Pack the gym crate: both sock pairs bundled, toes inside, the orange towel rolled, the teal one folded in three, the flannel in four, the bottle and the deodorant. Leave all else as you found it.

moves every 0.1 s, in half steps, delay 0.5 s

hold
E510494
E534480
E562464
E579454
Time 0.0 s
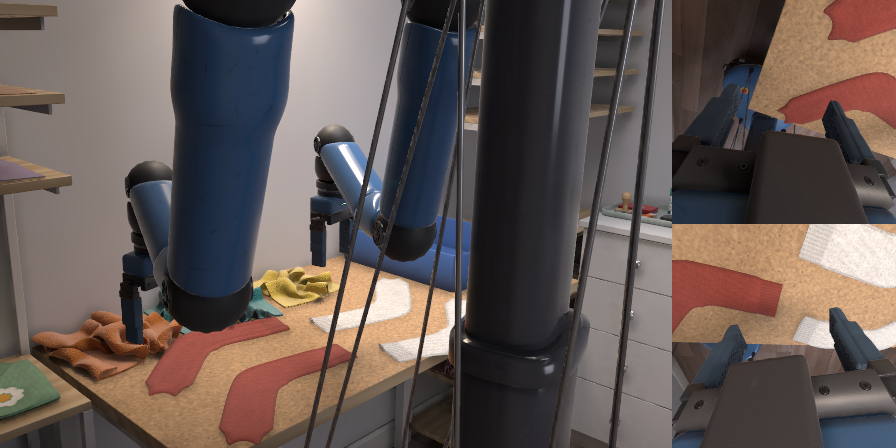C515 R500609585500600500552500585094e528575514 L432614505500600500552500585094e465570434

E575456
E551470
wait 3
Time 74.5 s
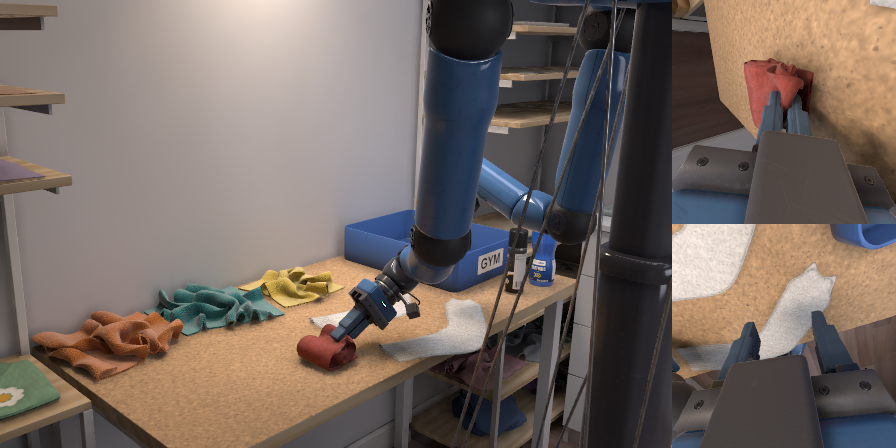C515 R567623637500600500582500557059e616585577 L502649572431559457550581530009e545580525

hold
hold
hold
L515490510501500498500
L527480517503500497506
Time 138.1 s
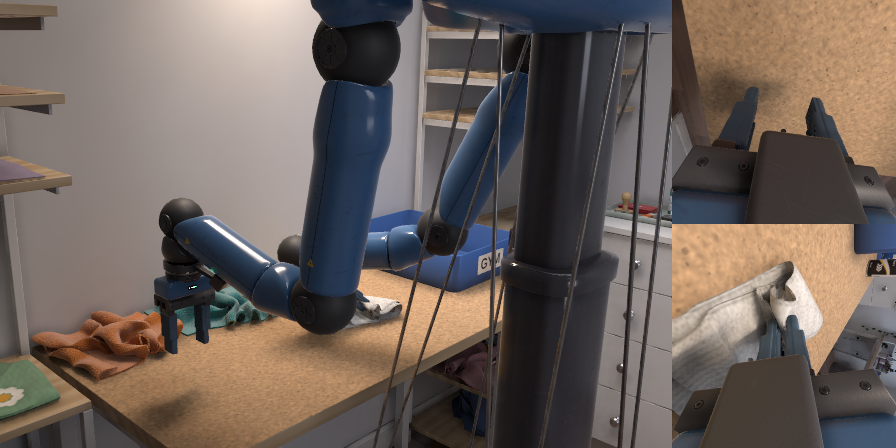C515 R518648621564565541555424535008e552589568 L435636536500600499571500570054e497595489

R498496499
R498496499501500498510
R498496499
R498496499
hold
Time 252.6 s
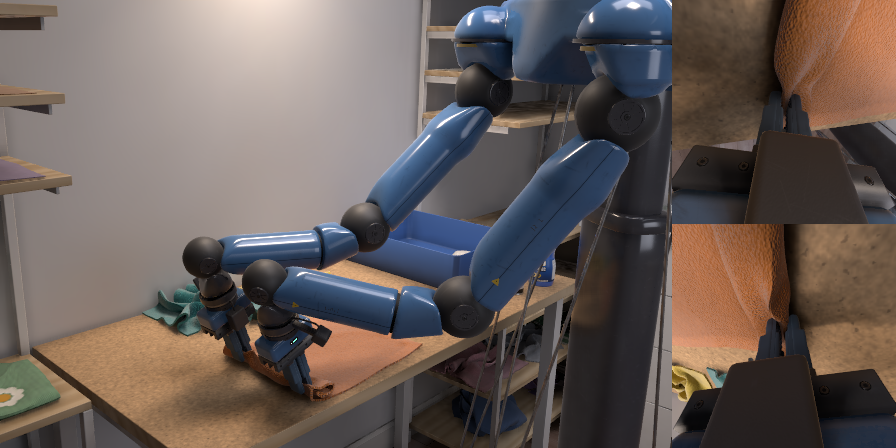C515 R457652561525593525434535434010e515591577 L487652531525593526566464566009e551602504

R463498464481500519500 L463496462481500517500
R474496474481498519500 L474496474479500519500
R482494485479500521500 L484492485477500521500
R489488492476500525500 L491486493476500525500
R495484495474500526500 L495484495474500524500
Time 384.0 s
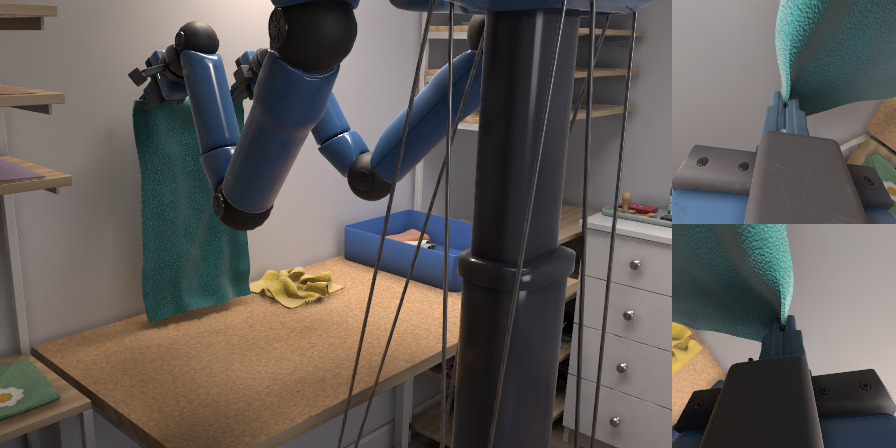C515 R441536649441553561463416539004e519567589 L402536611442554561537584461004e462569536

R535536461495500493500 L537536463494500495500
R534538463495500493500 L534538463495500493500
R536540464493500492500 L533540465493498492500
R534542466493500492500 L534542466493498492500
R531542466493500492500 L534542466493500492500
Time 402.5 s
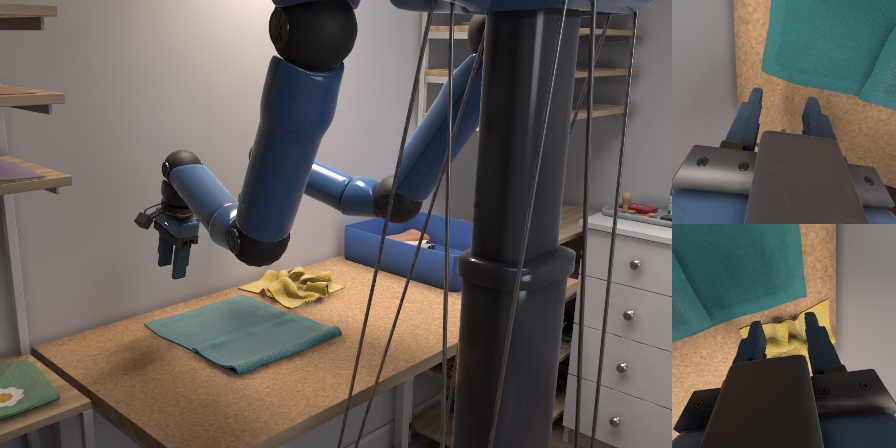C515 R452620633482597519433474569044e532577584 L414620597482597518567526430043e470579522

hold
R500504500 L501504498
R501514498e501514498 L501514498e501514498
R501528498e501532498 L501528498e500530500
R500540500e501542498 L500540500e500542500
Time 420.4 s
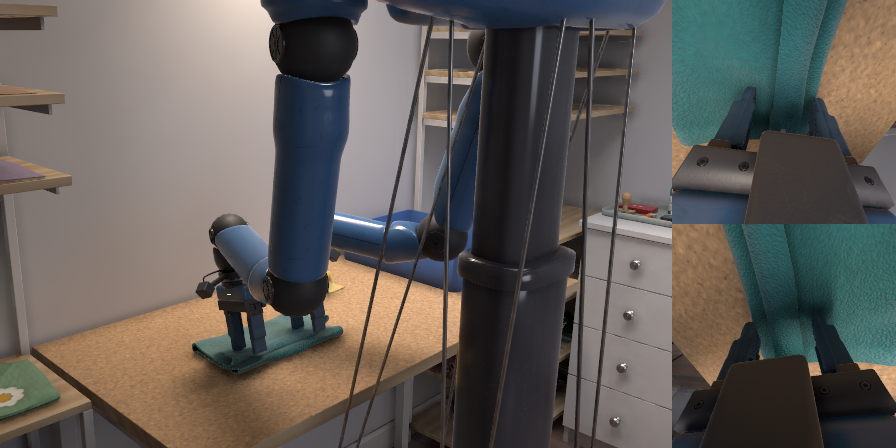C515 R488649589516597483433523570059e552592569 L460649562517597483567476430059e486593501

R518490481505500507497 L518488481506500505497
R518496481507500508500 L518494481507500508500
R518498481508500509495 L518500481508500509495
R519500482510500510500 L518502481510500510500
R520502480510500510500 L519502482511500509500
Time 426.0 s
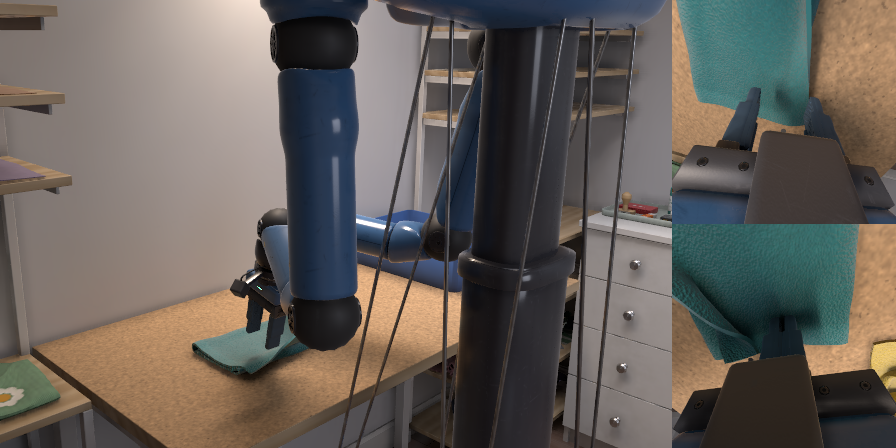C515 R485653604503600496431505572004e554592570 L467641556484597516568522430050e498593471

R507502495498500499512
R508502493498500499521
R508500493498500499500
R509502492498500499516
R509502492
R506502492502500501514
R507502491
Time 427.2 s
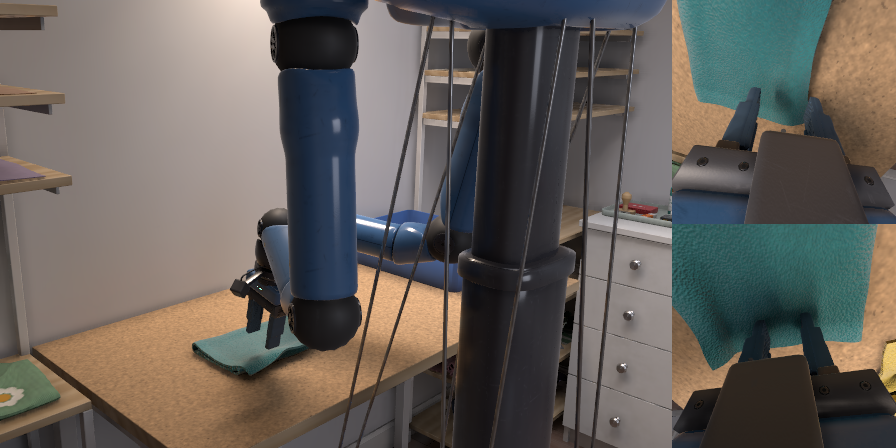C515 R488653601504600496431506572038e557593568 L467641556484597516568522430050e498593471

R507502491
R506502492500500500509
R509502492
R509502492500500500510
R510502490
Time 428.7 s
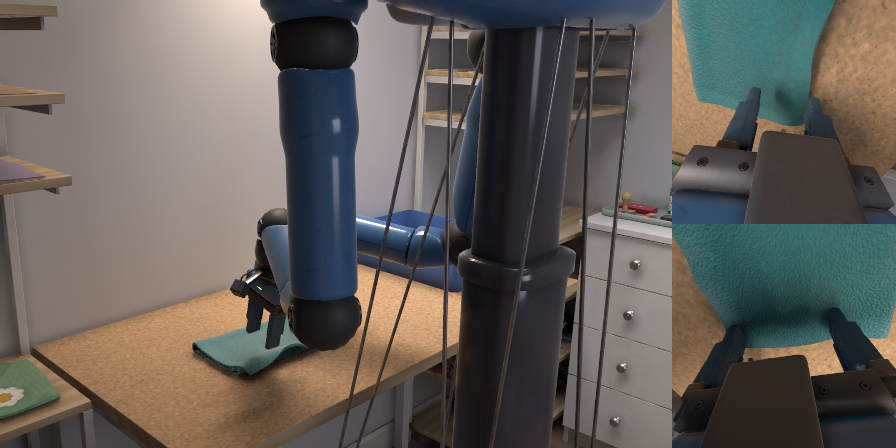C515 R493652596503600497431505572093e564594564 L467641557484597516568522430050e498593471

hold
R500492500498500499497 L492500507499502494500
R499480502498500499490 L485498516497502490504
R495468503497498498490 L476498524495500486500
R488464506497498498487 L468498531495500484506
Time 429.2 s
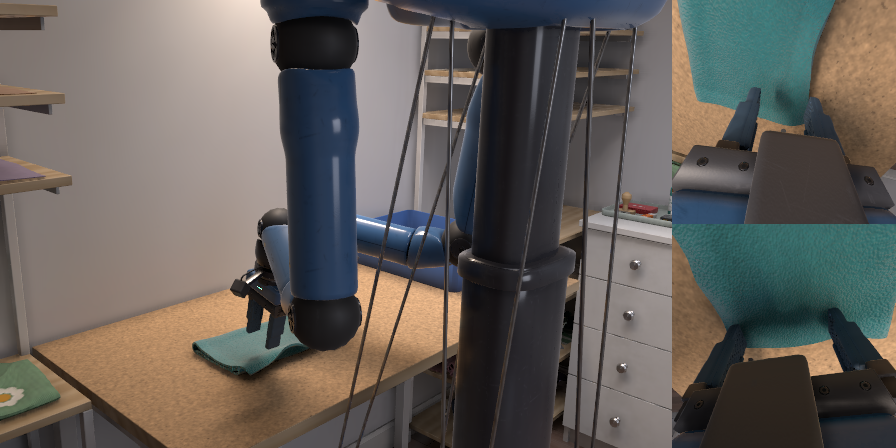C515 R493652596503600497431505572092e564594564 L467641556484597516568522430050e498593471

R482470506 L466498534495502481500
R478480508498500496492 L464498536495502481507
R470490512502500491500 L462500539495500484500
R459494516505498487489 L460502542495500484509
R450496519507498485500 L458502544495500484500
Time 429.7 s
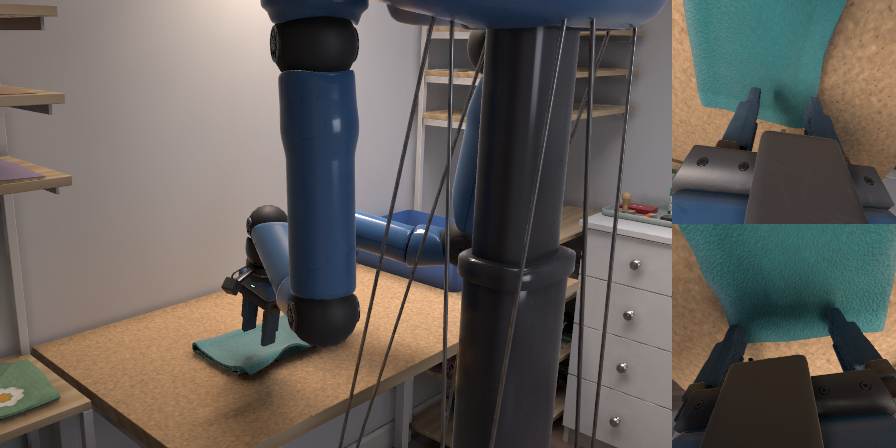C515 R493648596504600496431506572087e563594565 L464641560491599514568517429050e497594477

R443496521505498487495 L458504544495500484500
R443498521505498487500 L462506539495500484500
R451498517505498487496 L470508532495498484500
R469500511504500488500 L481510521495500486500
R485508506505500491500 L491516511496500489500
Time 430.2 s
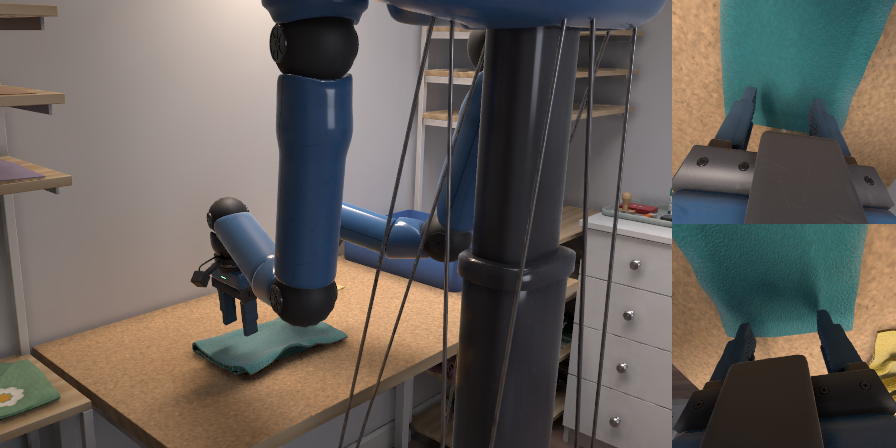C515 R486644599511599497431510571069e552592569 L454641570508599509569501428059e488594496

R496530502 L499534504
R500548500 L500548500
R501544498 L501544498
R500530500 L500530500
R500516500 L500516500
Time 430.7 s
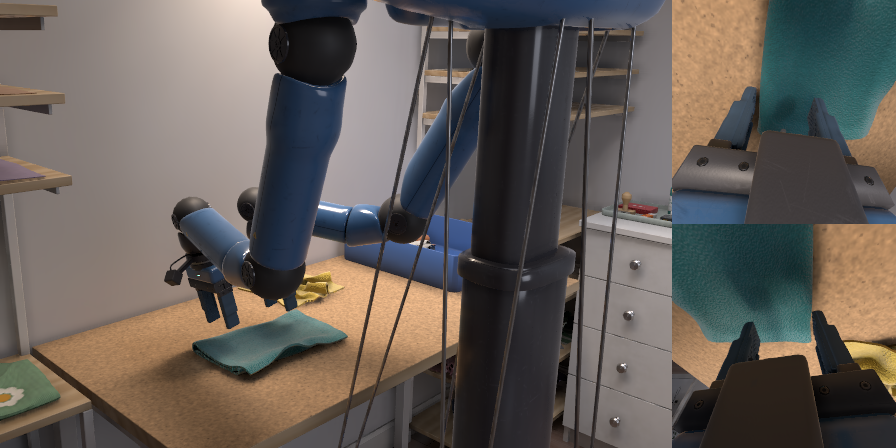C515 R472643604524597501432516571060e533584575 L444643579524597504568487428059e476590511

hold
hold
R501500498498500499496 L501500498498500499495
R502500497 L502500497
R505500497498500496500 L504500495497500498500
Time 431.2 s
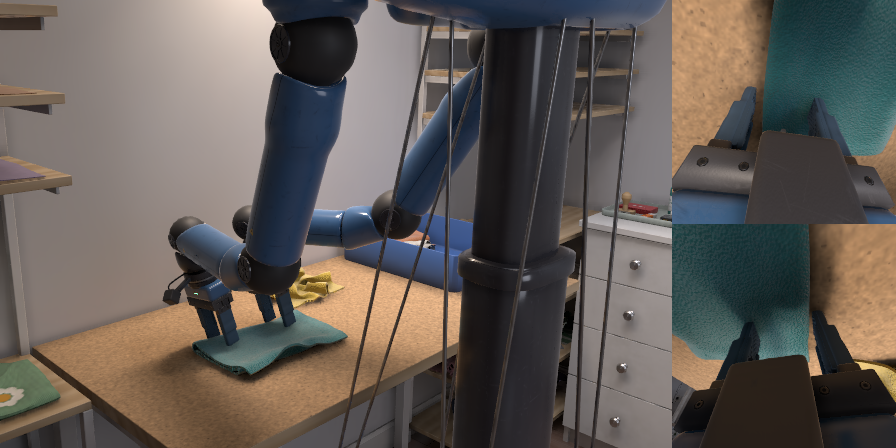C515 R472653604526597503432516571060e531583576 L444653580526596504568484429059e475589513

R507500495 L505500494497500498496
R505498494497500498496 L505500494497500498500
R505498494495500496500 L505498494497500498496
R505498497497500495496 L507498495495500496500
R505498497497500495500 L505498497495500496496
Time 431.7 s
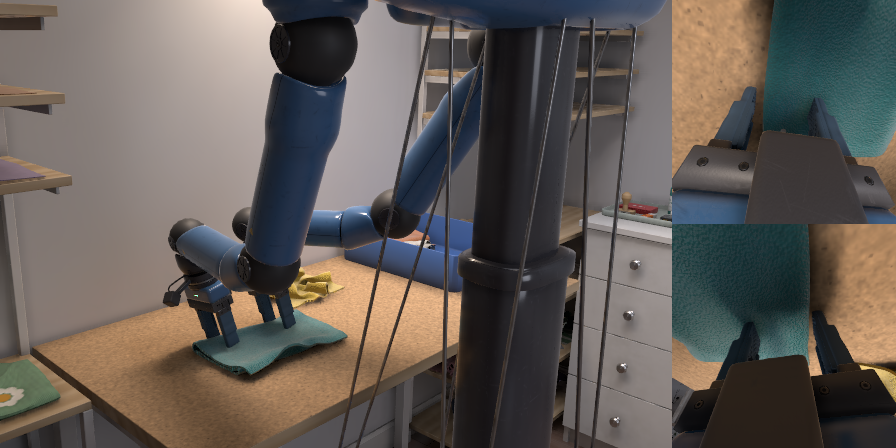C515 R472653604526596502432517571060e530583576 L445653580526596503568483429054e475589513

R504498495495500496496 L504498495497500495500
R504498495495500496500 L504498495497500495496
R504498495495500496496 L504498495495500496500
R504498495495500496500 L505498497495500496496
R505498497497500495496 L505498497495500496500
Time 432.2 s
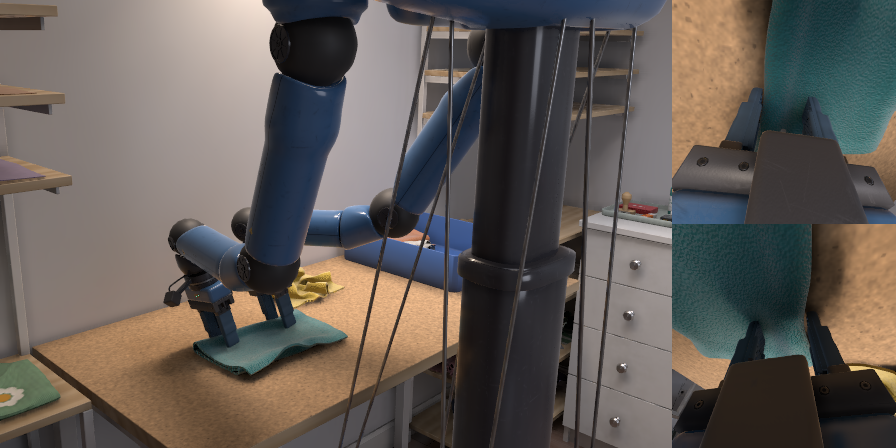C515 R473653603530595499432521570048e530582576 L446653578529596500568479429046e474588514

R505498497497500495500 L502498497495500496496
R501500498498500499496
R500500500 L501500498500500500496
R501500498500500500496
L501500498500500500496
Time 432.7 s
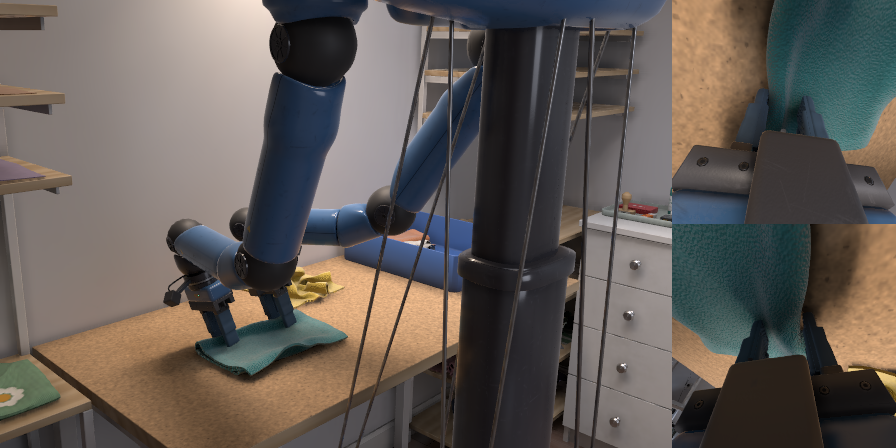C515 R474653602533594495433527569040e528581577 L447653577533594496567473430034e473588515

R500500500500500500496
L500500500500500500496
R500500500500500500496
L500500500500500500496
R500500500500500500496
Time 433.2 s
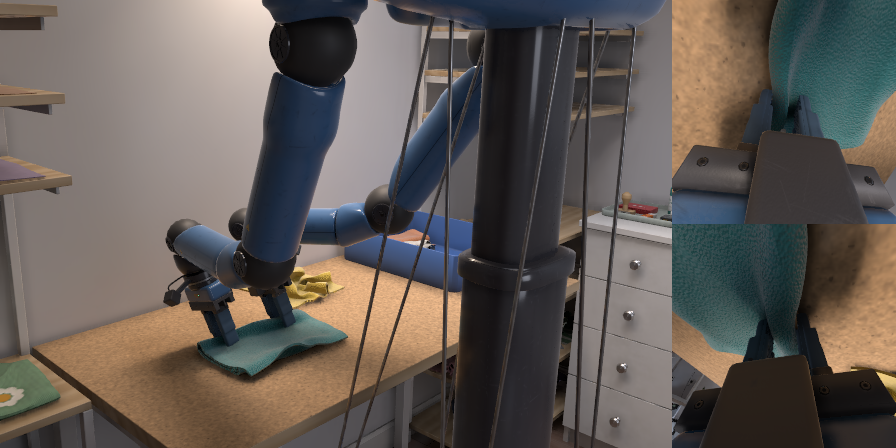C515 R475653601535593494434529569029e527581577 L447653577534594494566471431027e473588516

L501500498500500500496
R500500500500500500496
L500502500500500500496
hold
L502502501500500500497
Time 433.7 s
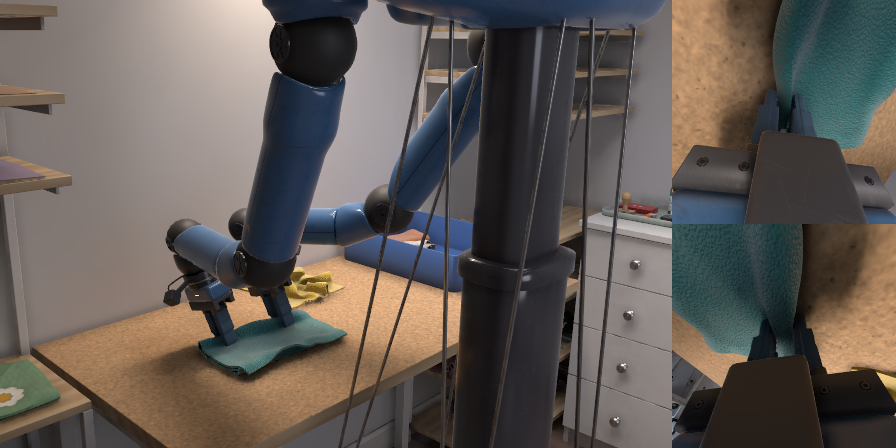C515 R475653601535593494434529569022e527581577 L447652577534594494566471431016e473587516

R500500503500500500496
L500502500
R500500500500500500506
hold
hold
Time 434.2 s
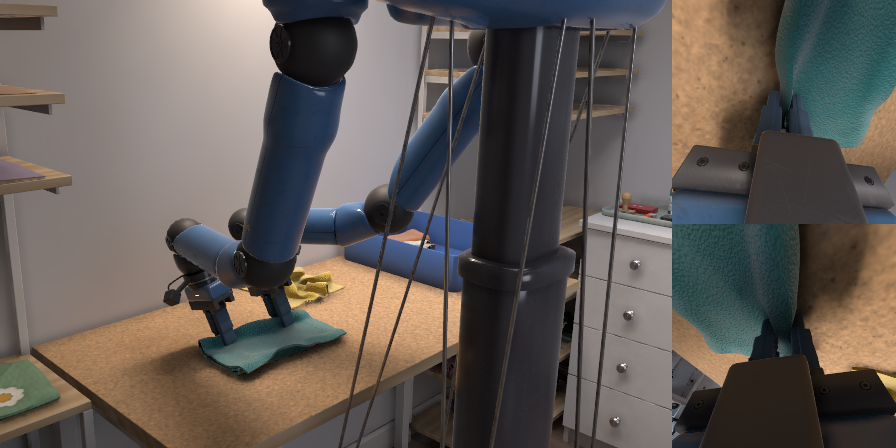C515 R475652601535593494434530569019e527581577 L447652577534594494566471431011e473587516

hold
R499488502505500504500 L500488500503500502500
R499472502509500507500 L503472500508500506500
R504456498513500513506 L505456497513500510497
R509444495516500515500 L509446492515500514500
R514440488518500516500 L514442488516500515500
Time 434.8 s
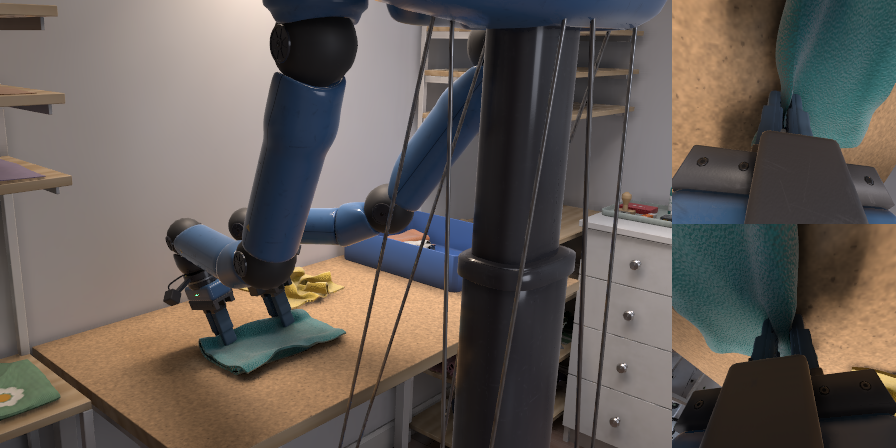C515 R475652601535593493434530569018e527581578 L447652577534594494566471431010e473587516

R518440486518500516500 L517440488518500516500
R517442488516498515506 L516442490518500516500
R512444494516498515500 L513442493516500515500
R509442505516498515500 L514442498516498515500
R513440513516496515500 L518440506515494517500
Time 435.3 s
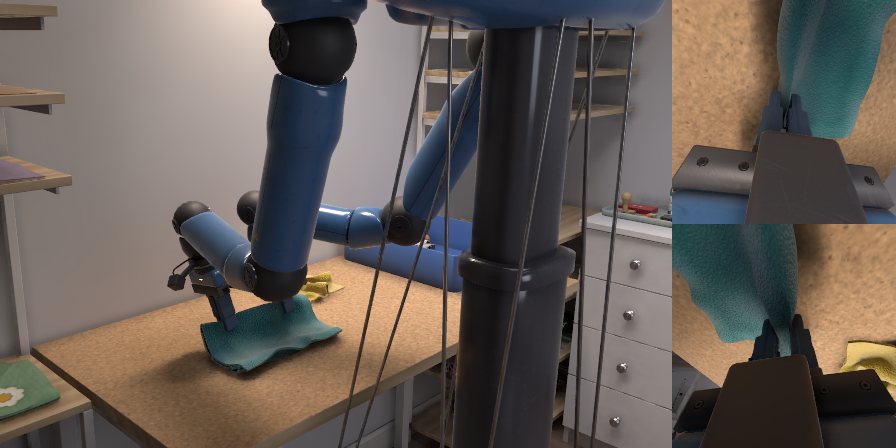C515 R476642600525597504431515571017e535586573 L449642576526597503569484429009e478590509

R516440518518494516506 L520440513515494517500
R518442522518494516500 L525442517516494515500
R520446526516494515500 L524444521518494516500
R521448529516494515500 L524448524515494517500
R519450530513494513506 L523452526512494514500
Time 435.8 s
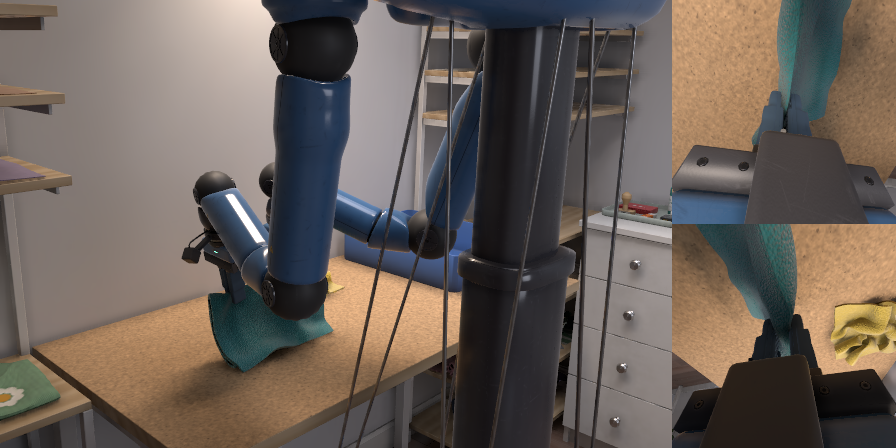C515 R479626599510598519430493571017e547591568 L453626574511598519570506429008e486593498

R518454532510492510500 L522454530510492510500
R516458535509490512500 L520456533510490510500
R512458540509490512500 L521458534509490512500
R513460545510492510500 L523458538507492511500
R512460550510492510500 L522460540507492511500
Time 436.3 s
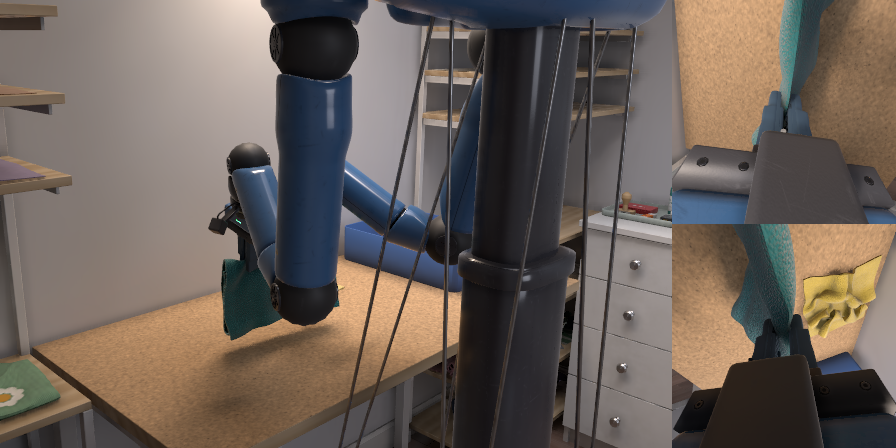C515 R485610606493594534428472564016e555593566 L460610579494594533572527436008e490594495

R508462555507492511506 L521462544507490511500
R507464559507492511500 L521464547510490510500
R508468562509490512500 L521468552510492510500
R506470563509490512500 L519472553507492511500
R504474554508494509500 L518476545507492508500
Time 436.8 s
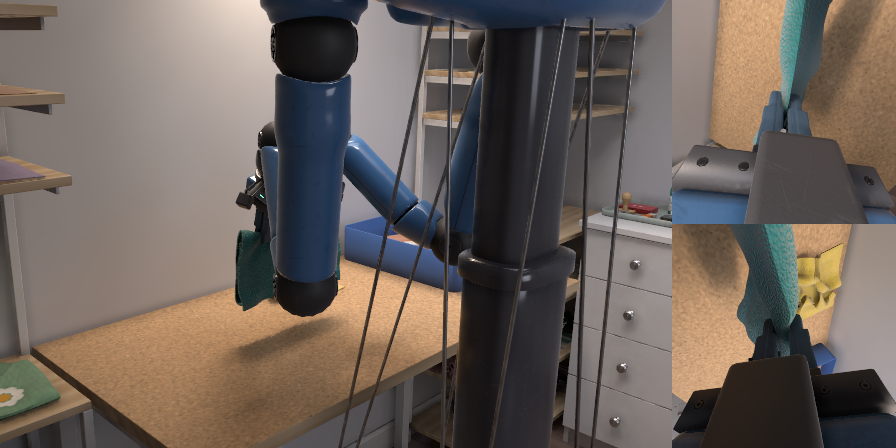C515 R489599617481589540427459555016e559593566 L465598589481590539573539444008e490593502

R503484538506496505500 L513484533505494507500
R502492520503498502506 L505492516
L502496504502500501500
hold
hold
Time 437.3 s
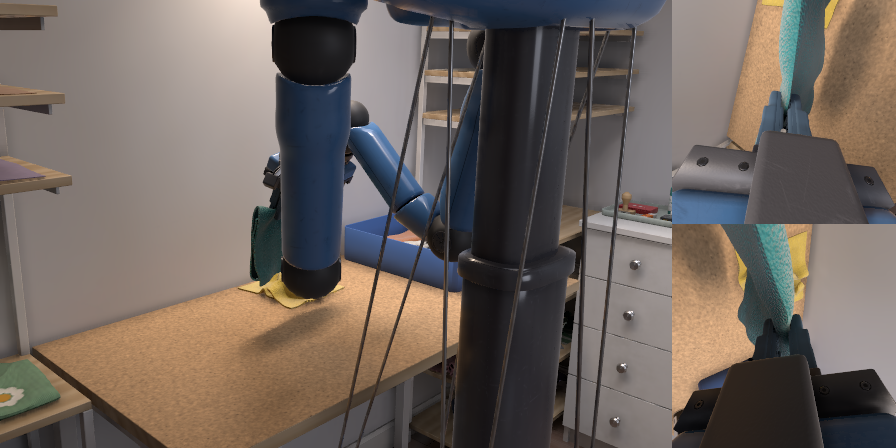C515 R490590633468584544427449545015e558593571 L471590602469585544573550454008e492591513

hold
hold
hold
R501500498
hold
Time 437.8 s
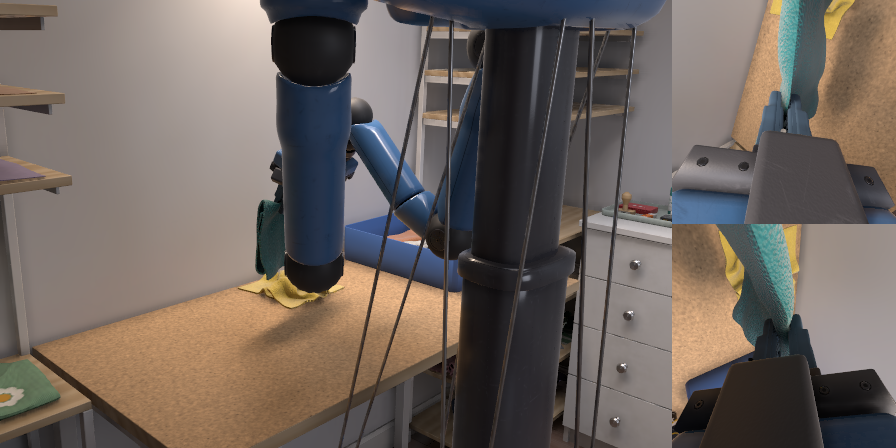C515 R491588637466583545427447543015e557592573 L472588606467583545573553456008e493589517

hold
hold
hold
hold
hold
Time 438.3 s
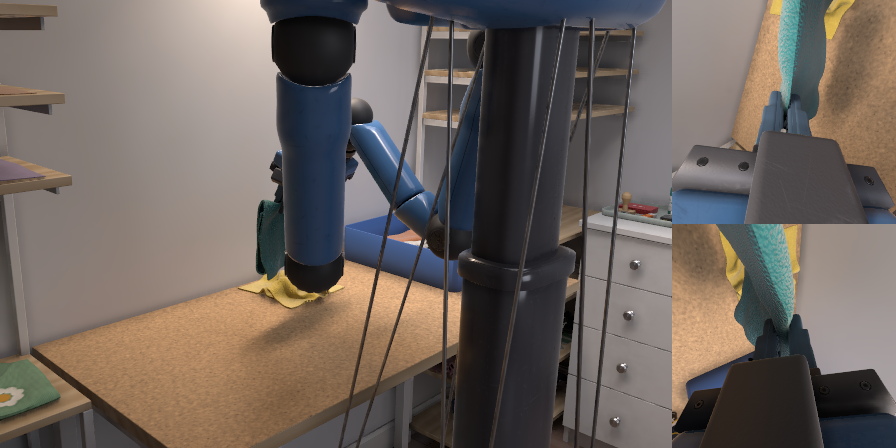C515 R491588637466583545428447544015e557592573 L472588606467583545573553456008e493589517

hold
hold
hold
hold
hold
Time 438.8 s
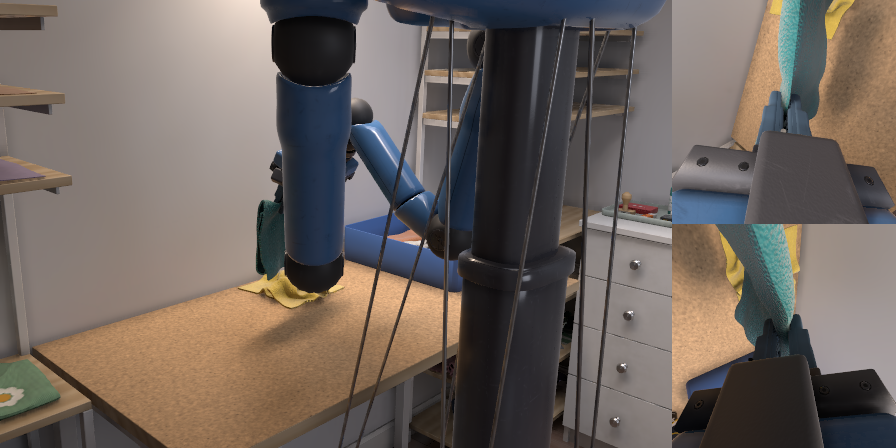C515 R491588637466583545428447544015e557592572 L472588606467583545573553456008e493589517

hold
hold
hold
hold
hold
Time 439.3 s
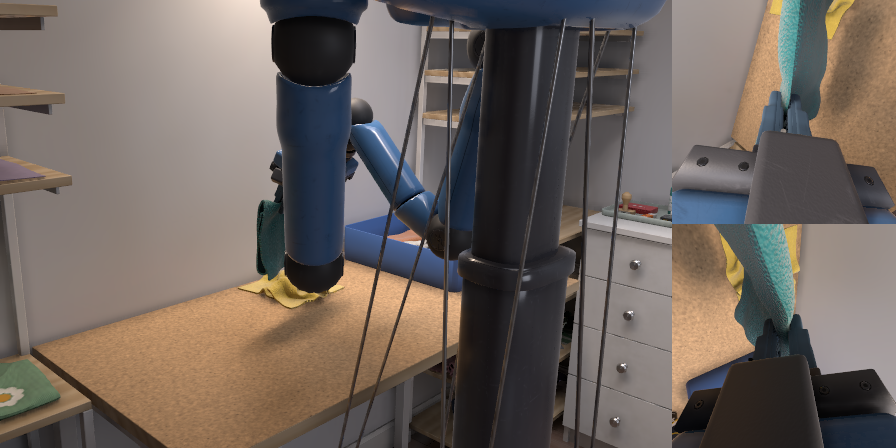C515 R491588637466583545428447544015e557592572 L472588606467583545573553456008e493589517

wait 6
B500499500
B500495498
B501488496
R503500502 B502480494
B502473492
B503466489
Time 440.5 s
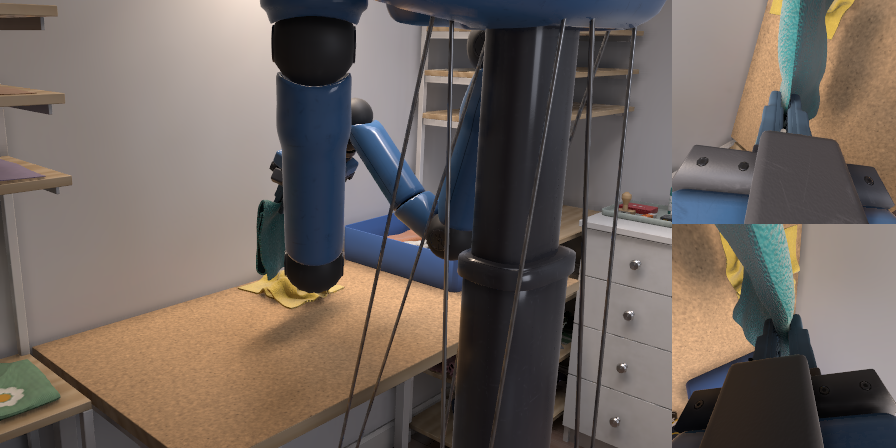C515 R491588637466583545428447544015e557592572 L472588606467583545573553456008e493589517

B503459486
B503454485
B503449484
B504446482
B504443481
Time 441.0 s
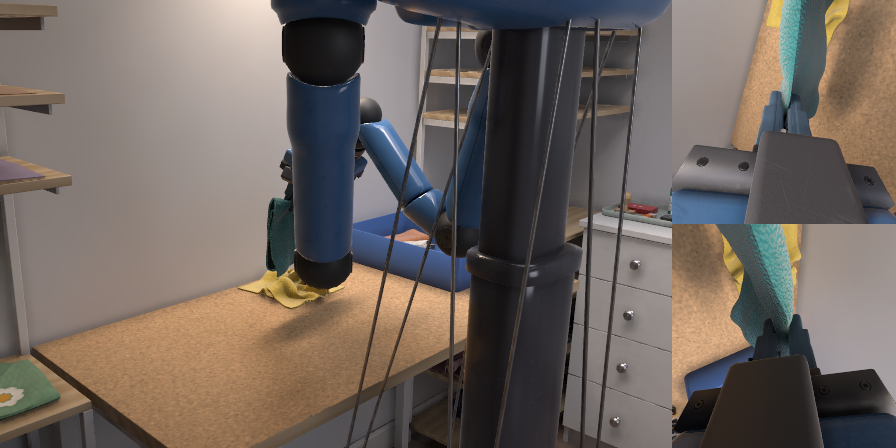C515 R498588643467583546428447545015e564592578 L479588612468583545572553455008e498589524

B504440480
B504439480
B505439480
B505440480
B504441481
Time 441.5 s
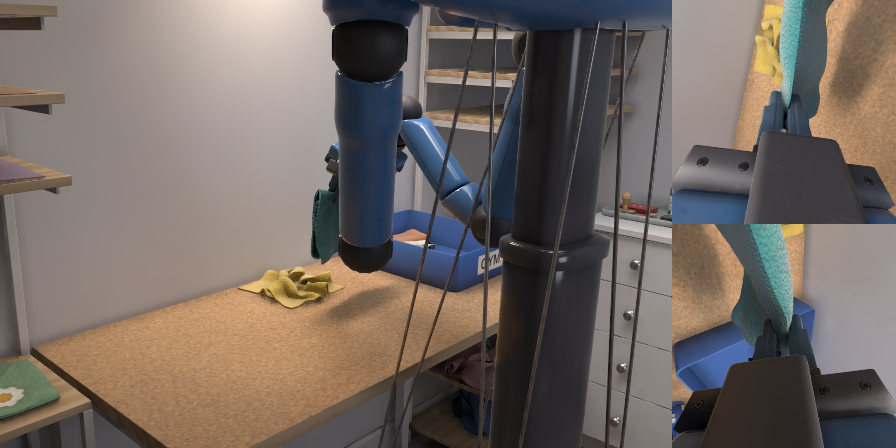C515 R524588665470583548431447549015e586592596 L503588635470583547569553451008e517589545

B503443482
B504447483
B504452484
B503457486
B502463488
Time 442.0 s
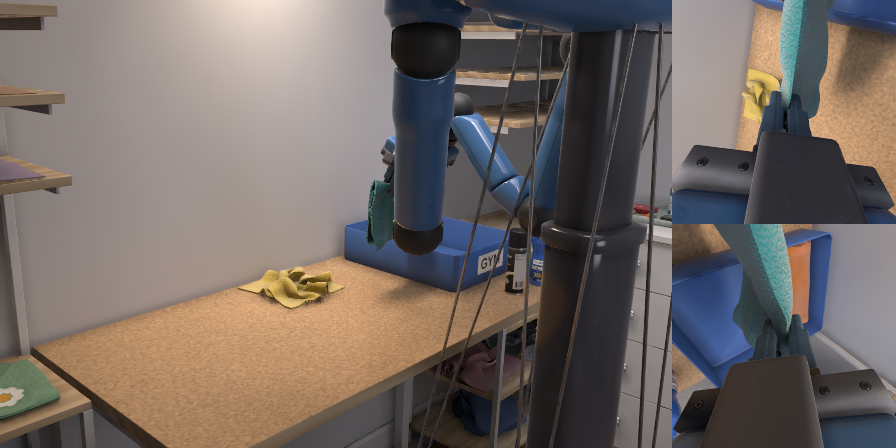C515 R560588691473583550435447554015e616592617 L537588663474583549565553446008e543589572

B502470490
B502477492
B502484494
B501491497
hold
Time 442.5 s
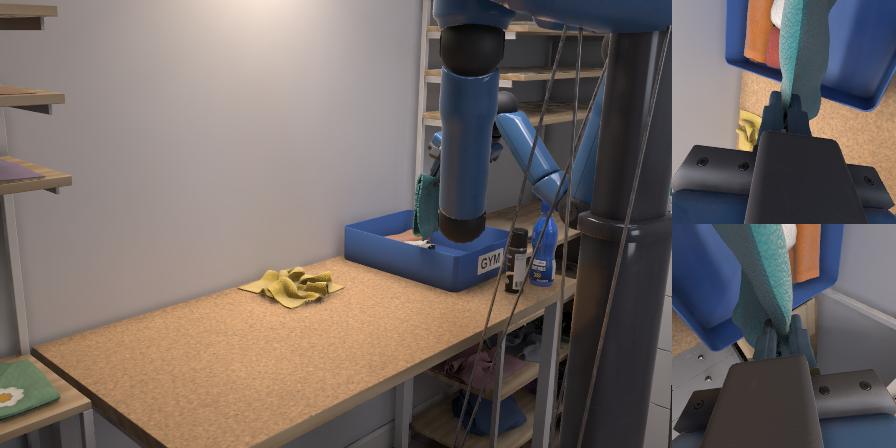C515 R592589710476583551439447558015e642592632 L567588683477583551562553442008e567589592

hold
hold
hold
hold
hold
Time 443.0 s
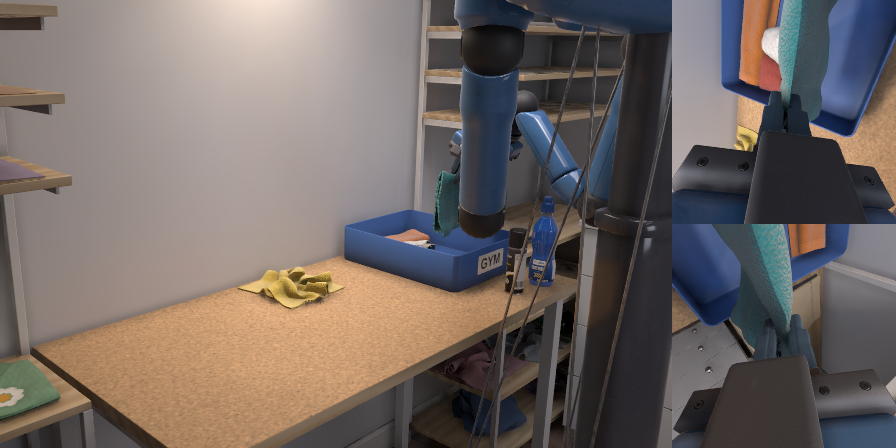C515 R605589717478583552440447560015e653592638 L579588691478583551560553440008e577589600

hold
hold
hold
hold
hold
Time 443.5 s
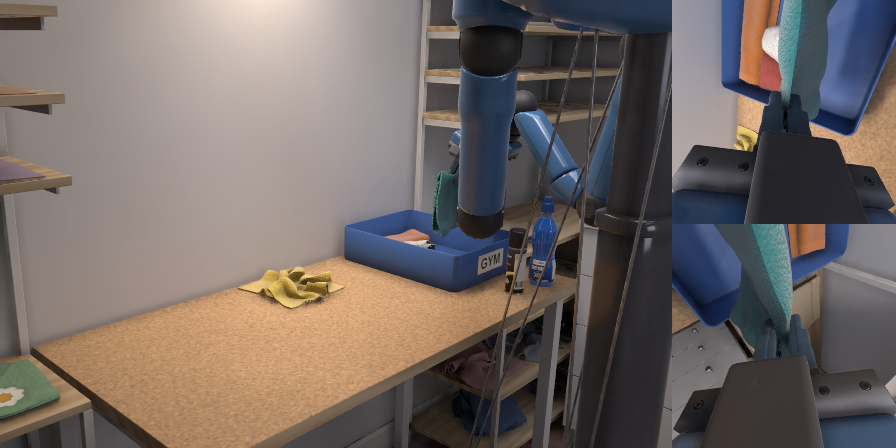C515 R604588717478583552440447560015e653592638 L578588691479583551560553440008e577589600

hold
hold
hold
hold
hold
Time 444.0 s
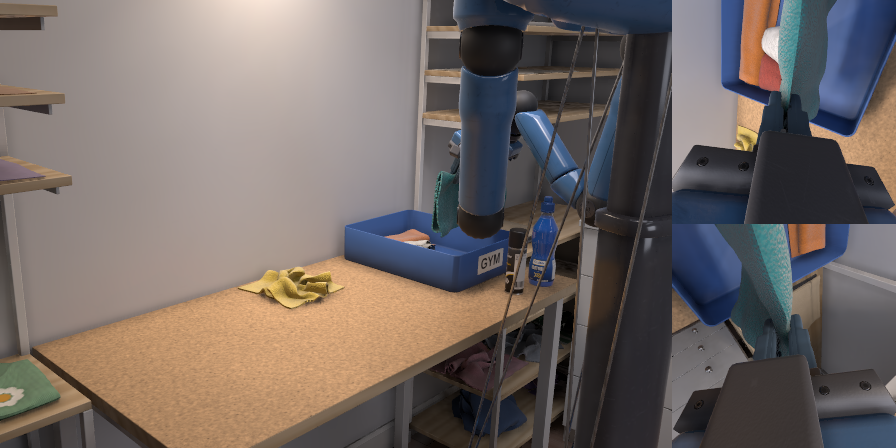C515 R604588717478583552440447560015e653592638 L578588691478583551560553440008e577589600

hold
hold
hold
hold
hold
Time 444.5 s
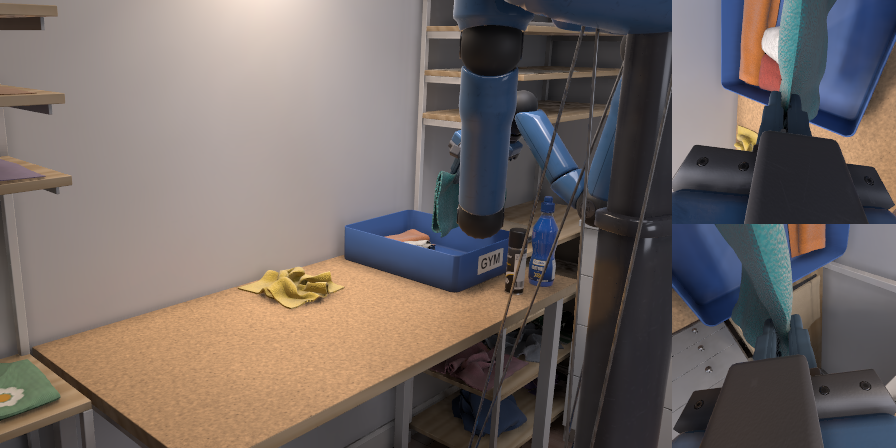C515 R604588717478583552440447560015e653592638 L579588691478583551560553440008e577589600

hold
hold
R504504491498500499500 L504506491498500499500
R508512482495500496500 L508512482495500496500
R513522475492498492500 L514520473492500492500
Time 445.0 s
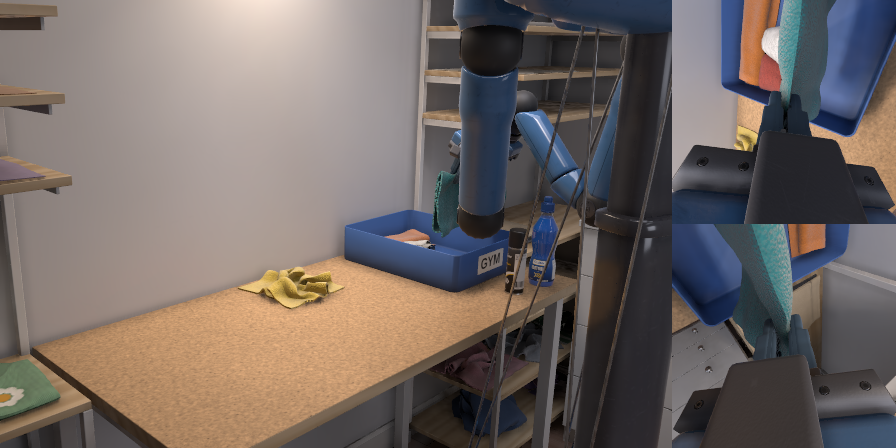C515 R604588717478583552440447560015e653592638 L579588691478583551560553440008e577589600

R516528470489498491500 L516528470491498491500
R517534472489500491500 L517534472491498491500
R516538479490500489500 L517538477489500491500
R514542482488500488500 L514542482489500491500
R513542486488500488500 L513542486490500489500
R515544487490500489500 L515544487490500489500
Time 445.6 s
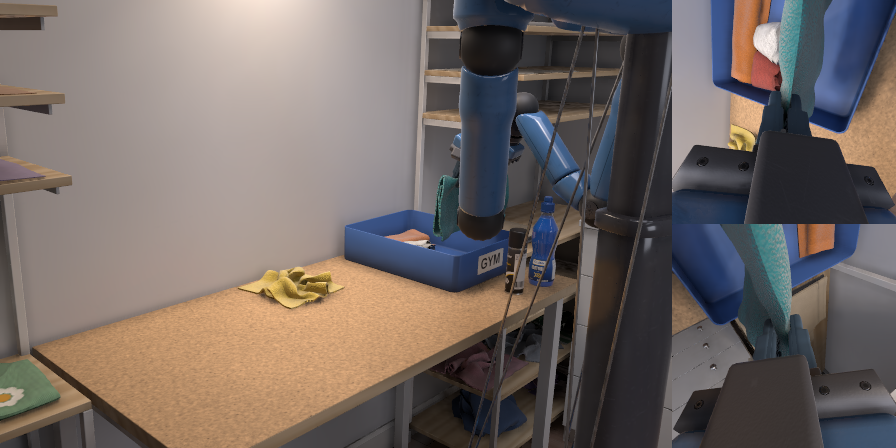C515 R606591714480585549438450561015e655593636 L580591688481585549562549439008e577590598

R515542485491500491500 L515542487490500489500
R516542483491500491500 L516542483491500491500
R516540483491500491500 L516540483491500491500
R515540485492500492500 L516542483491500491500
R514540489492500492500 L512542488492500492500
